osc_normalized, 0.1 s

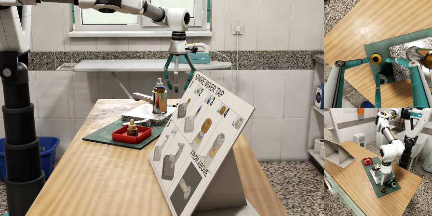R 644 129 100, -1 0 -100, -92 -39 1, 57, tips 0 -35 199, 30 18 199, -30 17 199. Camera 656 -1568 484, -5 96 -27, 100 5 0

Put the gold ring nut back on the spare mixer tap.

[0.000, 0.005, -0.032, 0.004, -0.004, -0.006, 0.35, 0.000, 0.000, 0.000, 0.000, 0.000, 0.000, 0.000, 0.000, 0.000]
